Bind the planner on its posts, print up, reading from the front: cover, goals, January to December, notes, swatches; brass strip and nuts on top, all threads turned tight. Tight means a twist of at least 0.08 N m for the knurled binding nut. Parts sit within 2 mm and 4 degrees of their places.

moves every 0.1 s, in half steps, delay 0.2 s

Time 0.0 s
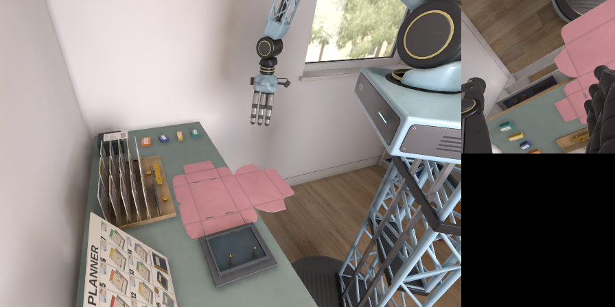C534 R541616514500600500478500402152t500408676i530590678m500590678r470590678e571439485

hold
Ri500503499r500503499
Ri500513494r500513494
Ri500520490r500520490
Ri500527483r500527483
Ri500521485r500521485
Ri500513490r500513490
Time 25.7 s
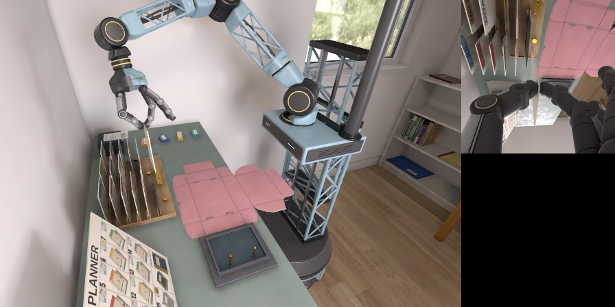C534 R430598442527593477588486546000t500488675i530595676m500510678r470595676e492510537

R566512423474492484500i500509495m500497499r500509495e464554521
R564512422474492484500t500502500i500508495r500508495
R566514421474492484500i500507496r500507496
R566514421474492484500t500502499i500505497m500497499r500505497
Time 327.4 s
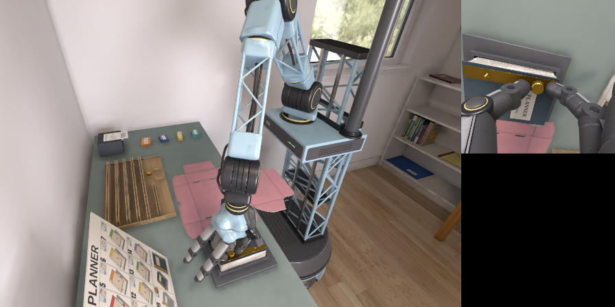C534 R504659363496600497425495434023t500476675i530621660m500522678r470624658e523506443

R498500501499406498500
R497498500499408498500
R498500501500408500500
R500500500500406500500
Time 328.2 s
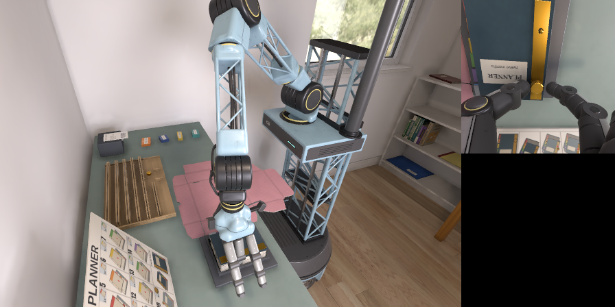C534 R504659363502600495547495412023t500476675i530624657m500522678r470625657e503514453

R500500500499410498500e452542519
R498500501499410498500
R500500500500412500500
R502500499498412501500
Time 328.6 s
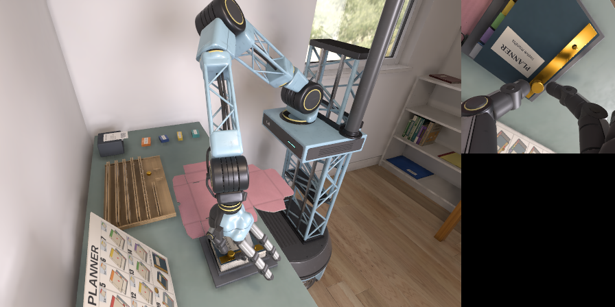C534 R504659363505600498595494469023t500476675i530624657m500522678r470625657e491524459

R500500500500410500500e465542510
R498500501500410500500
R499500498500410500500
R502500499500410500500
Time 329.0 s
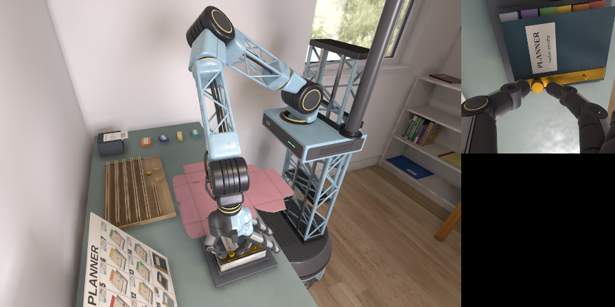C534 R504659363505600502596495527023t500476675i530624657m500522678r470625657e485530460

R500502500500412500500e478534504
R500500500498412501500
R502500499498414501500
R503500500500424500500e485526503
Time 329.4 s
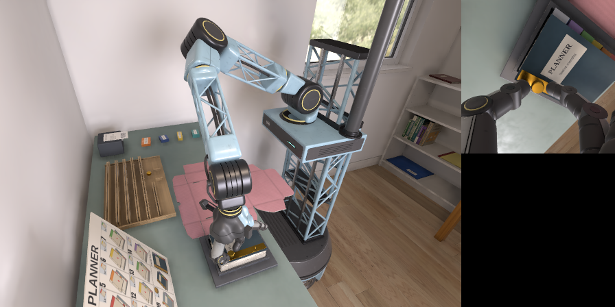C534 R503659363503600504558494581023t500476675i530624657m500522678r470625657e480537461

R500500500500440500500
R498500501500466500500
hold
hold
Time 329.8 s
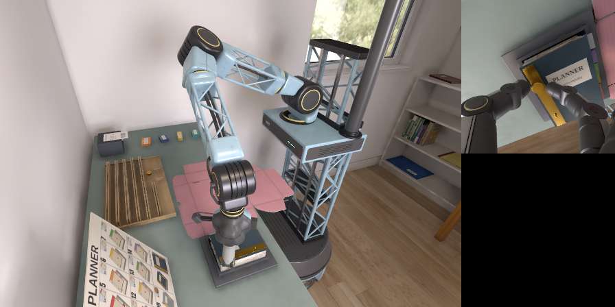C534 R504659363501600505511495599023t500476675i530624657m500522678r470625657e477543462

hold
R500500500500502500500t500501500m500498500
R500500500500504500500t500504500m500495500
R500500500500508500500
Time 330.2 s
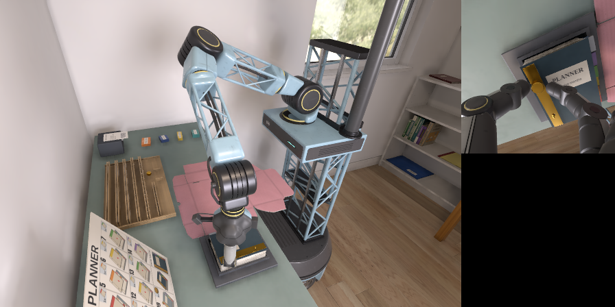C534 R504659363500600506509494599023t500476675i530624657m500522678r470625657e477543462

R500500500500514500500t500504500m500495500
R500500500500528500500t500500501m500498499
R500500500500546500500t500503499i500497502m500493497r500497503
R500498500500566500500t500506497i500493506m500488495r500493506e510482500
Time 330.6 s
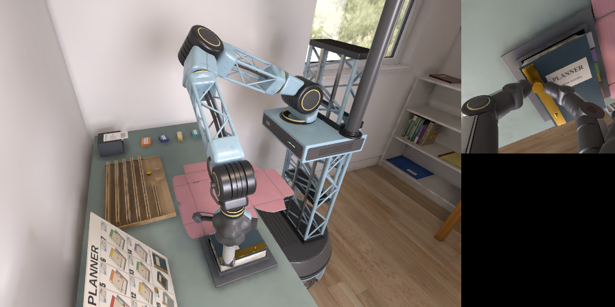C534 R504659363501600506518494598017t500479676i530624657m500519679r470625657e477543462

R500498500500582500500t500508497i500492506m500487495r500493506
R500498500500590500500t500508497i500492506r500492506
R500498500500590500500i500492506r500492506e518470497
R500498500500590500500i500492505r500492506
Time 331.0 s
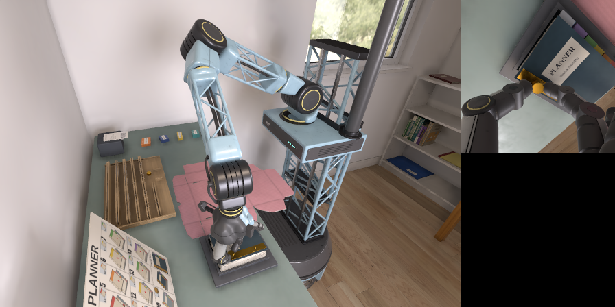C534 R504659363504600504571495570015t500479675i530616664m500518678r470617663e481536461

R500498500500592500500i500492505r500492505
R500498500500592500500i500492505r500492505
R500498500502590499500i500492505r500492505e527466493
R500498500502590499500i500492504r500492504
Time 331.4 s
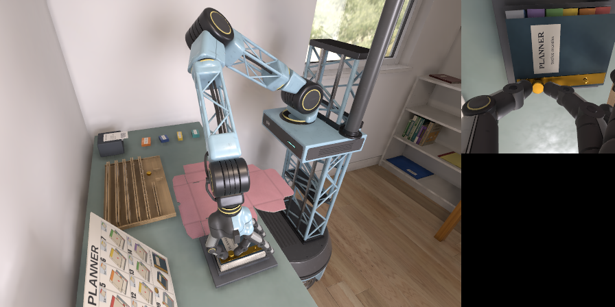C534 R504659363505600501598495518015t500479675i530607669m500518678r470608670e485531460

R500500500500590500500i500491504
R500498500500590500500
R500498500500590500500i500496502r500495502e539464486
R500500500500590500500
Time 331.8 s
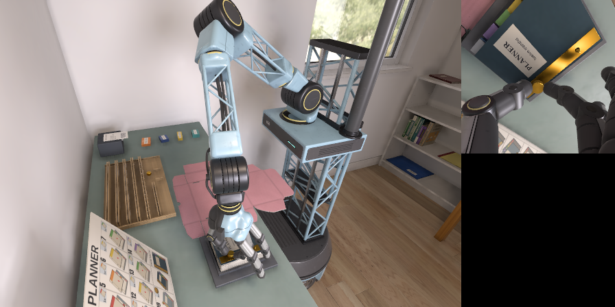C534 R504659363504600498588495452015t500479675i530597675m500517678r470599674e492523458

R500500500500592500500
R500500500500592500500
R502500499500592500500
R503500500503594500500e550474474
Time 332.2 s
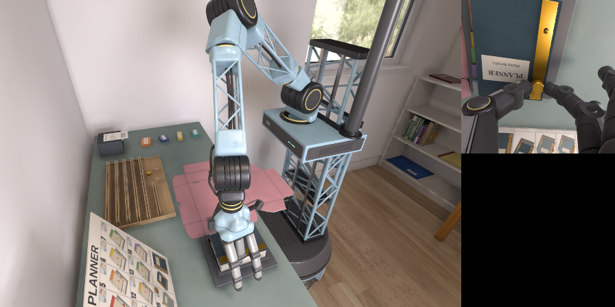C534 R504659363502600495538495408015t500479675i530595676m500517677r470595676e501515454

R501500502503594500500
R500500500500594500500
R503500500500594500500
R503500500501596502500
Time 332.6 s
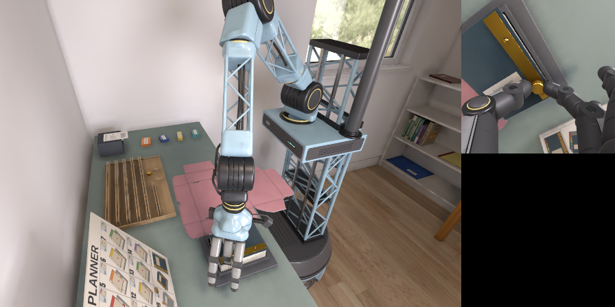C534 R504659363499600495469495405015t500479675i530595676m500517677r470595676e512509448

R502500499501598502500
R502500499501598502500
R500500500500598500500
R502500499500600500500e545498473
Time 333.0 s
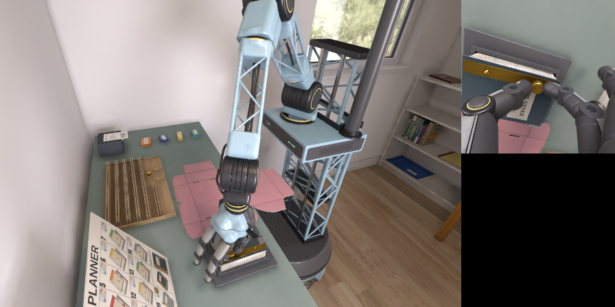C534 R504659363495600497414495450015t500479675i530595676m500517677r470595676e525505442

R502500499500602500500
R502502499503602500500
R502502499503604500500
R502502499501604502500
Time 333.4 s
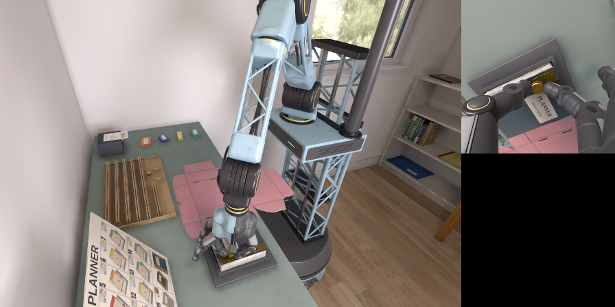C534 R504659363495600501403495523015t500479675i530595676m500517677r470595676e535505436

R500500500500606500500
R500502500500606500500e532508477
R500502500502608499500
R500502500503604500500
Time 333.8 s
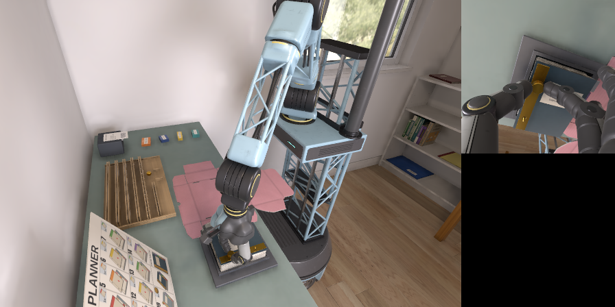C534 R504659363497600504448495585015t500479675i530595676m500518677r470595676e544506430

R502502499503588500500
R502500499500568500500
R500502500500538500500
hold
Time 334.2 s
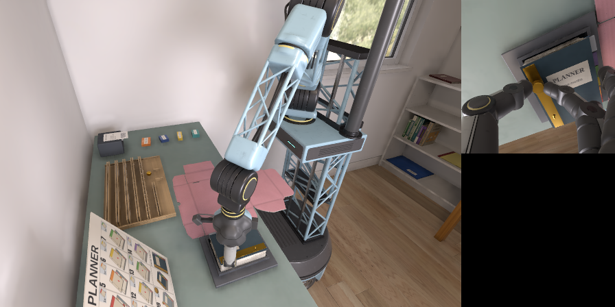C534 R504659363501600505516494599015t500480675i530595676m500518677r470595676e551508425

R502502499500500500500
hold
Rt500505498m500491497
R500500500500494500500t500502499m500497499
R500500500500488500500t500499500m500501500
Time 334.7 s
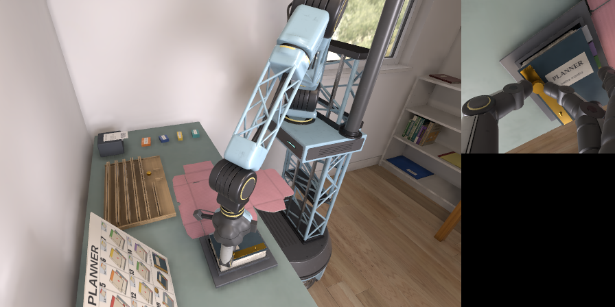C534 R504659363501600505527495596015t500480675i530595676m500518677r470595676e553508424

R500502500500476500500
R500502500500462500500t500499500
R501500502500432500500t500499500m500500499
R501500502500404500500t500498500m500501500e465490523
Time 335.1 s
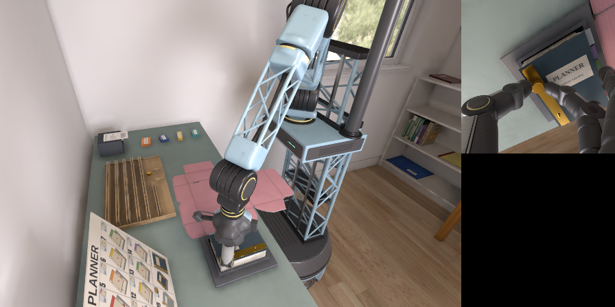C534 R504659363501600505518495598018t500479675i530595676m500520678r470595676e552508424

R501498502500394500500
R500498500499394498500t500499500
R503498500499396498500i500507497m500501500r500507497
R500500503499396498500i500513493r500513493
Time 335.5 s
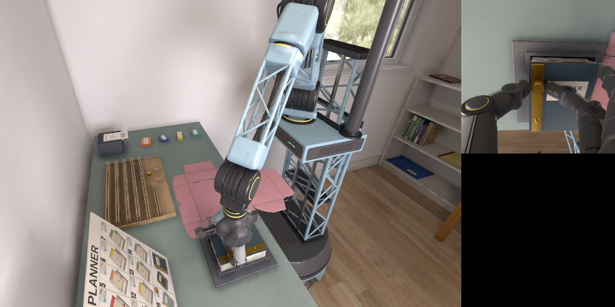C534 R504659363497600505457494590020t500477675i530595676m500521678r470595676e546506428

R500500503500396500500i500513493r500513493
R498500501500396500500t500499500i500514491r500515490
R501500502499396498500i500515490m500501500r500514491e447498533
R501498502499398498500i500510493r500511492
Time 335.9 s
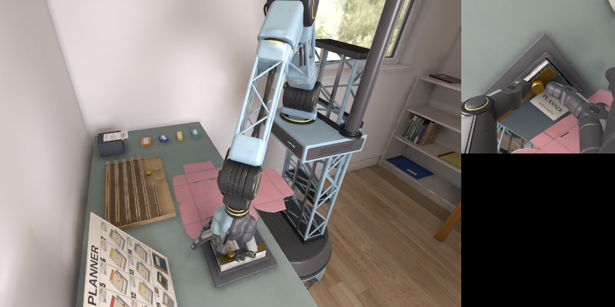C534 R504659363494600502403494523021t500477675i530607669m500522678r470608670e536505435

R498498501499402498500t500499501i500506495
R500500500499404498500i500504497r500503497
R498502501499404498500i500504497r500505496
R500500503499404498500i500504497r500505496
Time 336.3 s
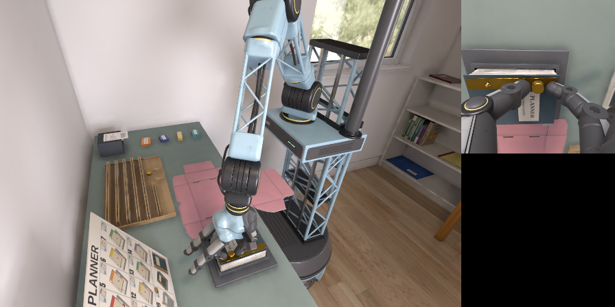C534 R504659363495600498413495450023t500476676i530619661m500522678r470617664e525505441

R500500503499404498500r500505496e440518536
R498500501499406498500r500503497
R497500500500408500500r500503497
R499498498500408500500r500504497
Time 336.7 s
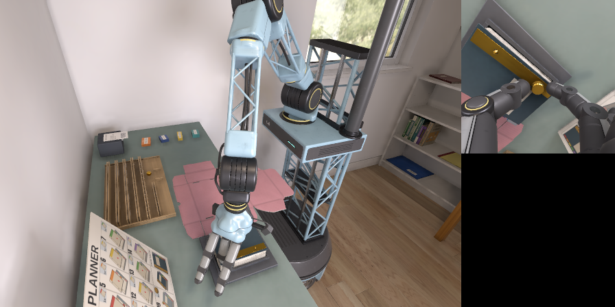C534 R504659363498600495460495409024t500476676i530624657m500523678r470621660e516508447

R500500500499408498500e441530530
R497500502499410498500r500503497
R498500501499410498500r500501499
R502500499500408500500
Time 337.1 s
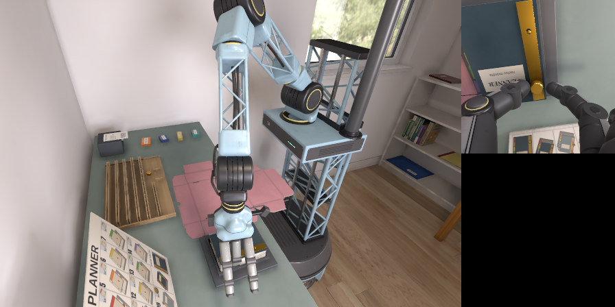C534 R504659363502600495536495407024t500475676i530624657m500523678r470624657e501515454

R500500500500408500500
R497500500499408498500e452542519
R500500500499410498500
R500502500498410501500
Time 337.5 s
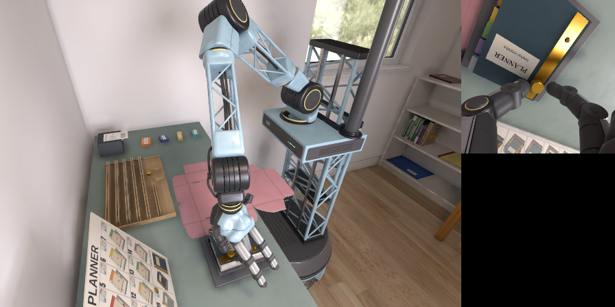C534 R504659363504600498587495451024t500475676i530624657m500523678r470625657e492523458

R502500499498408501500e465542510
R502500499500408500500
R497500500500410500500
R502500499500410500500
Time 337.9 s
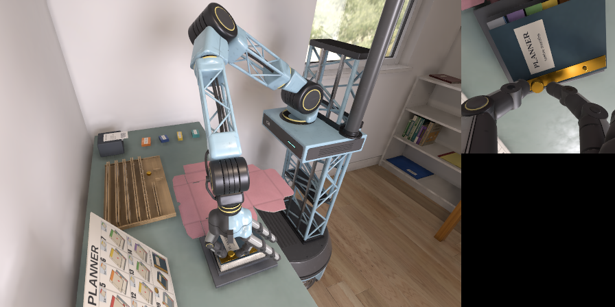C534 R504659363505600500599495509024t500475676i530624657m500523678r470625657e486529460

R502500499500408500500e476536505
R500500500500408500500
R500500500500410500500
R503500500498418501500
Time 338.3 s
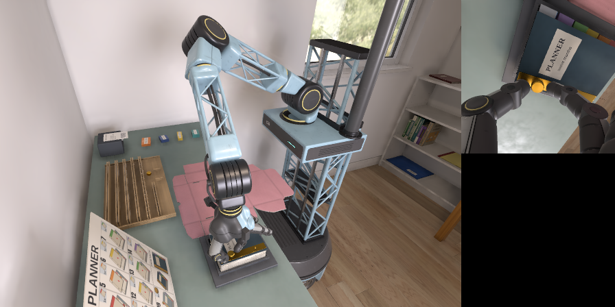C534 R504659363503600504565495576024t500475676i530624657m500523678r470625657e479539461

R501502502500430500500e485526503
R498500501500454500500
hold
hold
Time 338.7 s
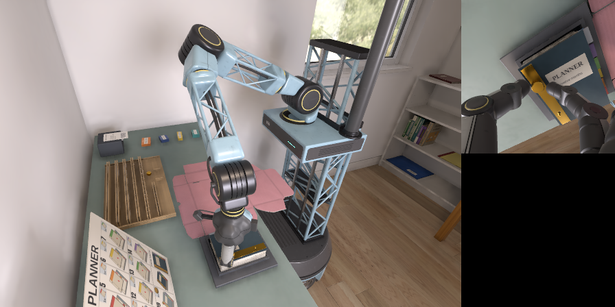C534 R504659363501600505517494598024t500475676i530624657m500523678r470625657e477543462

Rt500501500
R500500500500504500500t500505500m500496500
R500500500500508500500t500506500
R500500500500514500500t500506500m500496500
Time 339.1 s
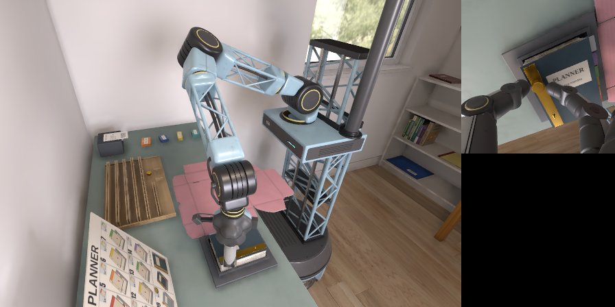C534 R504659363500600505510495599024t500476676i530624657m500523678r470625657e477544462

R500500500500528500500t500501500m500499500
R500500503500544500500t500503498i500499501m500495498r500499501
R500500503500564500500t500506497i500494505m500490496r500493506e510482500
R501500502500580500500t500509496i500493506m500487495
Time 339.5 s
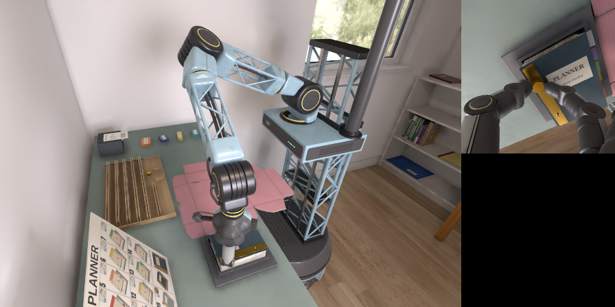C534 R504659363501600505526495597017t500479677i530624657m500520678r470625657e478542461

R501498502500588500500i500492506r500492506
R501498502502590499500t500509497i500492506m500489496r500492506e518470497
R501498502502588499500i500492506r500492506
R500498500500588500500i500492505r500492505
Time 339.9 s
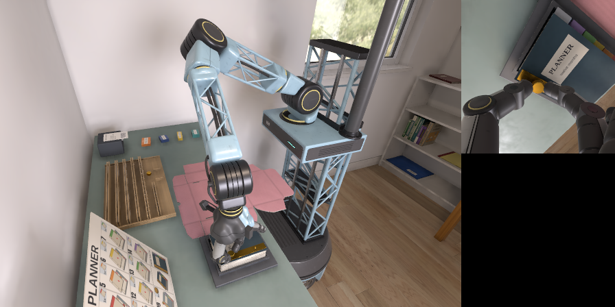C534 R504659363504600503576495565015t500480676i530616664m500518677r470616664e481536461

R501498502500588500500i500492505r500492505e524466495
R501498502500588500500i500492505r500492505
R501498502500588500500i500492505r500492505
R503498500500588500500i500493504r500492504
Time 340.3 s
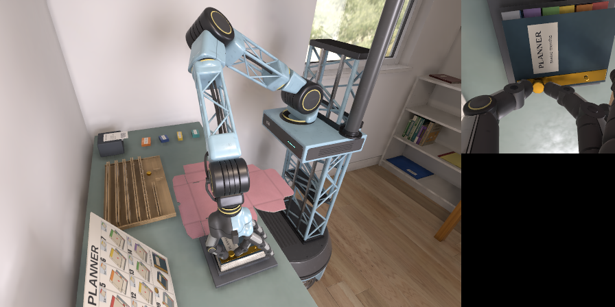C534 R504659363505600501599495513015t500480676i530607670m500518677r470607670e485530460

R502498499502588499500e533468488
R503498500502588499500
R503498500500588500500i500498501r500497501
R503498500500588500500
